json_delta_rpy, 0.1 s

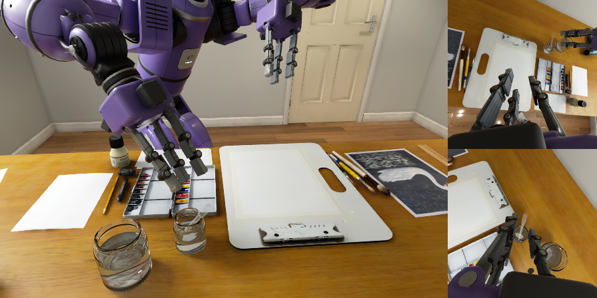R 602 -505 161, 59 10 -80, 11 -99 -4, 30. L 563 -147 273, 32 -51 -80, -39 -84 38, 30. Camera 917 -748 416, -58 66 -47, 75 66 -1

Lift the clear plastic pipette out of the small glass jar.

{"right": {"position": {"x": 3.8, "y": -0.3, "z": -4.8}, "rotation": {"roll": 0.4, "pitch": -1.0, "yaw": 0.0}}, "left": {"position": {"x": -0.4, "y": -2.0, "z": -0.6}, "rotation": {"roll": -0.7, "pitch": -0.1, "yaw": -0.2}}}
